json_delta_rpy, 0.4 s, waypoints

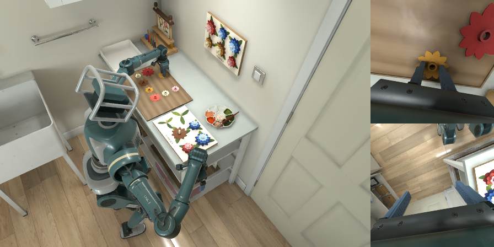R 330 -338 183, 0 1 -100, -1 100 1, 110. L 498 603 25, -1 0 -100, -11 99 0, 34. Base. Camera 35 -843 1335, 26 57 -78, 92 -39 2

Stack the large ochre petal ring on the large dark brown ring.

{"right": {"position": {"x": 0.3, "y": 0.3, "z": -0.1}}, "left": {"position": {"x": 0.0, "y": 0.0, "z": -2.0}, "rotation": {"roll": 0.0, "pitch": 0.1, "yaw": 0.0}, "grip": 0.15}, "base": {"forward": 0.2, "left": -0.1, "turn_left": 0.0}}
